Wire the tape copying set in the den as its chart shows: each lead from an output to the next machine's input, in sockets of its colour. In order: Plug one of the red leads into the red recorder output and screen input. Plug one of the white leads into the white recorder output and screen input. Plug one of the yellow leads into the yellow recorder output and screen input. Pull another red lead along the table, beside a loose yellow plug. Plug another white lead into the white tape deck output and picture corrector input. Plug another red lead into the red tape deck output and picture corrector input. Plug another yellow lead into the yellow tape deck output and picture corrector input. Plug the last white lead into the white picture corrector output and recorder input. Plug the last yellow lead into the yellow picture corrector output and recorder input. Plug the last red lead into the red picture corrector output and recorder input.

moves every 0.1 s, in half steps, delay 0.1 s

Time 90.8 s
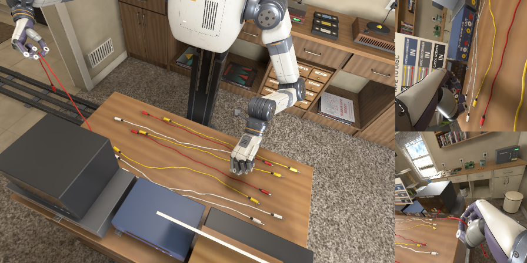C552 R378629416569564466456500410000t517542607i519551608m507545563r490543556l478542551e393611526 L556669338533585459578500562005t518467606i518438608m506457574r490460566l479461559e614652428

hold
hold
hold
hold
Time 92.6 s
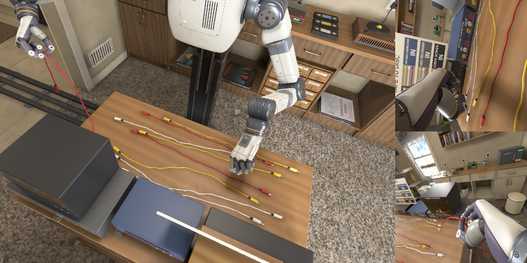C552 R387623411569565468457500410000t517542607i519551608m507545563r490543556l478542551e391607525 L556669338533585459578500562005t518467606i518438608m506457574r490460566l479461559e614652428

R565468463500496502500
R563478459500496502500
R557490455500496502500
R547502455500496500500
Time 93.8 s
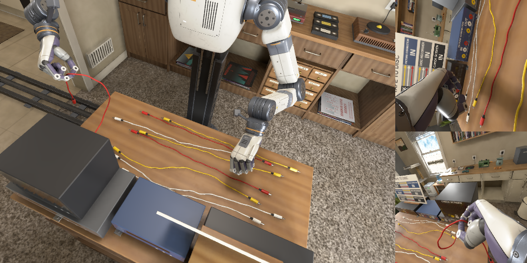C552 R414626386570567474465500406000t517542607i519551608m507545563r490543556l478542551e379570498 L556669338533585459578500562005t518467606i518438608m506457574r490460566l479461559e614652428

R525528460498498500500
R521526466500498500500
R514516480500498500500
R506506492
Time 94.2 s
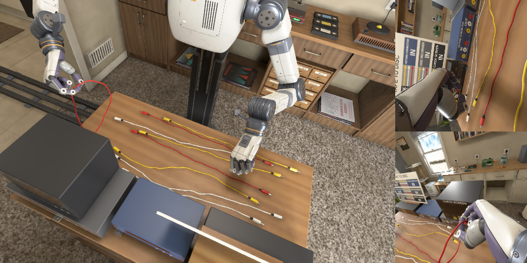C552 R419631379570567475466500406000t517542607i519551608m507545563r490543556l478542551e379569489 L556669338533585459578500562005t518467606i518438608m506457574r490460566l479461559e614652428

hold
hold
hold
hold
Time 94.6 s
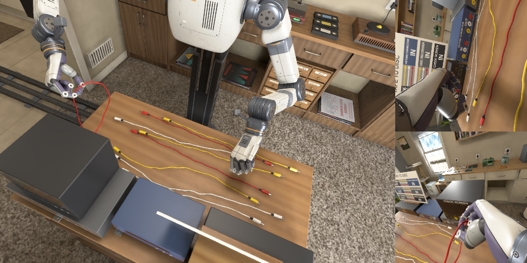C552 R420632378570567475467500406000t517542607i519551608m507545563r490543556l478542551e379569488 L556669339533585459578500562005t518467606i518438608m506457574r490460566l479461559e614652428

hold
hold
hold
hold
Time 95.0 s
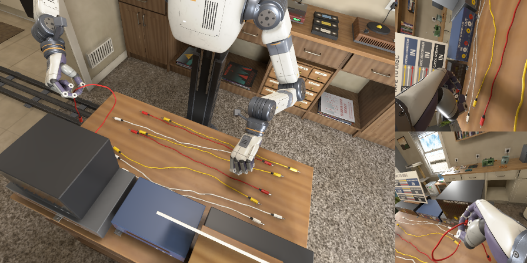C552 R420632378570567475467500406000t517542607i519551608m507545563r490543556l478542551e379569488 L556669338533585459578500562005t518467606i518438608m506457574r490460566l479461559e614652428

hold
hold
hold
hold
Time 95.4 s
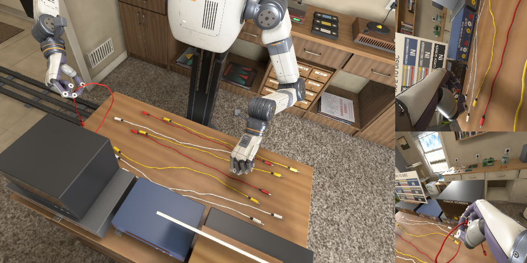C552 R420632378570567475467500406000t517542607i519551608m507545563r490543556l478542551e379569488 L556669338533585459578500562005t518467606i518438608m506457574r490460566l479461559e614652428

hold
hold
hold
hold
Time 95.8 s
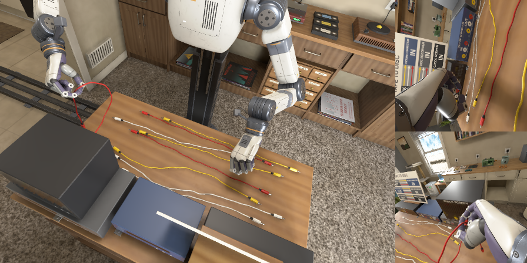C552 R420632378570567475467500406000t517542607i519551608m507545563r490543556l478542551e379569488 L556669338533585459578500562005t518467606i518438608m506457574r490460566l479461559e614652428

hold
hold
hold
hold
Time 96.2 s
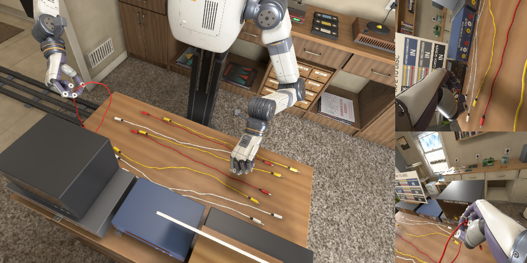C552 R420632378570567475467500406000t517542607i519551608m507545563r490543556l478542551e379569488 L556669338533585459578500562005t518467606i518438608m506457574r490460566l479461559e614652428

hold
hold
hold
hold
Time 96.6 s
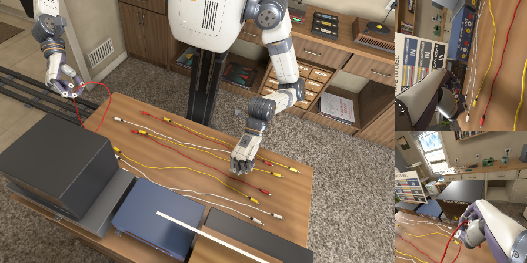C552 R420632378570567475467500406000t517542607i519551608m507545563r490543556l478542551e379569488 L556669338533585459578500562005t518467606i518438608m506457574r490460566l479461559e614652428

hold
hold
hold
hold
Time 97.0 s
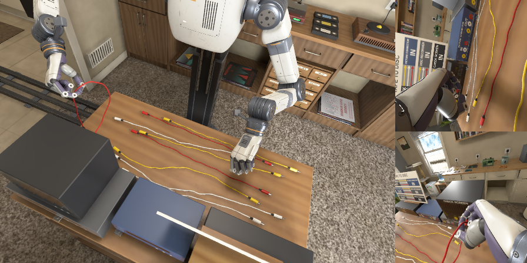C552 R420632378570567475467500406000t517542607i519551608m507545563r490543556l478542551e379569488 L556669338533585459578500562005t518467606i518438608m506457574r490460566l479461559e614652428

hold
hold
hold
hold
